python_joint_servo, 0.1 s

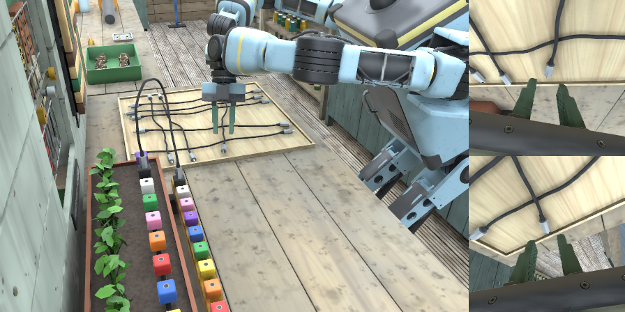R joints 138 43 -112 101 -89 102 -22, 506 -315 67, -10 -42 -90, 97 -22 0, 30. L joints 132 6 -105 75 -91 100 -38, 574 81 66, 10 42 -90, -97 24 0, 30. Torso joints 353. Base. Camera 725 1051 577, -16 -84 -52, -98 18 0
right.servo_j([2.416, 0.746, -1.955, 1.762, -1.547, 1.772, -0.391])
right.gripper.move(0.030)
left.servo_j([2.301, 0.111, -1.830, 1.308, -1.591, 1.748, -0.664])
left.gripper.move(0.030)
torso.move(0.353)
base.move(0.000, 0.000, 0.000)

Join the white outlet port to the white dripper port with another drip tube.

right.servo_j([2.367, 0.744, -1.970, 1.765, -1.588, 1.735, -0.392])
left.servo_j([2.257, 0.094, -1.849, 1.279, -1.607, 1.727, -0.624])
